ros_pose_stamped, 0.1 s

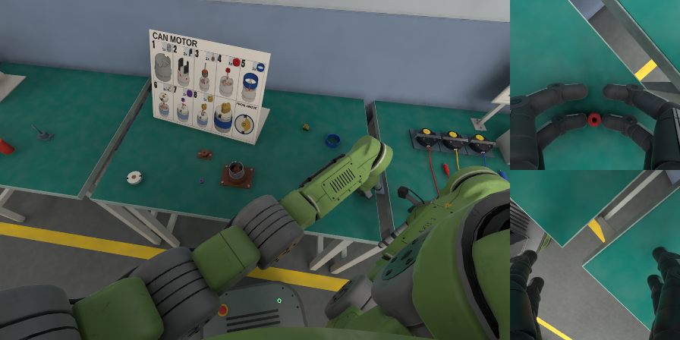R 236 -444 43, 2 0 -100, 54 -84 1, 126, tips 18 -74 147, 18 74 147, -18 74 147, -18 -74 147. L 416 -397 5, 18 -32 -93, -87 -49 0, 14, tips 19 15 131, 18 -15 131, -18 -16 130, -18 16 130. Base. Camera 100 -13 683, 52 -8 -85, -15 -99 0
right_pose: {position: {x: 0.2361, y: -0.4445, z: 0.0428}, orientation: {x: 0.960, y: 0.281, z: 0.009, w: 0.001}}
right_gripper: {position: 0.1261}
right_thumb: {thumb_x: 0.0184, thumb_y: -0.0738, thumb_z: 0.1467}
right_index: {index_x: 0.0184, index_y: 0.0737, index_z: 0.1467}
right_middle: {middle_x: -0.0184, middle_y: 0.0737, middle_z: 0.1467}
right_ring: {ring_x: -0.0184, ring_y: -0.0737, ring_z: 0.1467}
left_pose: {position: {x: 0.4158, y: -0.3966, z: 0.0055}, orientation: {x: 0.849, y: -0.494, z: 0.162, w: 0.095}}
left_gripper: {position: 0.0141}
left_thumb: {thumb_x: 0.0188, thumb_y: 0.0149, thumb_z: 0.1306}
left_index: {index_x: 0.0184, index_y: -0.0153, index_z: 0.1308}
left_middle: {middle_x: -0.0184, middle_y: -0.0158, middle_z: 0.1301}
left_ring: {ring_x: -0.0184, ring_y: 0.0155, ring_z: 0.1301}
base: {forward: 0.0000, left: 0.0000, turn_left: 0.000}

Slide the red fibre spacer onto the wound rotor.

right_pose: {position: {x: 0.2362, y: -0.4445, z: 0.0428}, orientation: {x: 0.960, y: 0.281, z: 0.009, w: 0.001}}
left_pose: {position: {x: 0.4157, y: -0.3964, z: 0.0045}, orientation: {x: 0.849, y: -0.494, z: 0.162, w: 0.095}}
left_gripper: {position: 0.0076}
left_thumb: {thumb_x: 0.0188, thumb_y: 0.0123, thumb_z: 0.1306}
left_index: {index_x: 0.0184, index_y: -0.0103, index_z: 0.1308}
left_middle: {middle_x: -0.0184, middle_y: -0.0117, middle_z: 0.1306}
left_ring: {ring_x: -0.0184, ring_y: 0.0115, ring_z: 0.1306}
base: {forward: -0.0001, left: 0.0001, turn_left: 0.000}
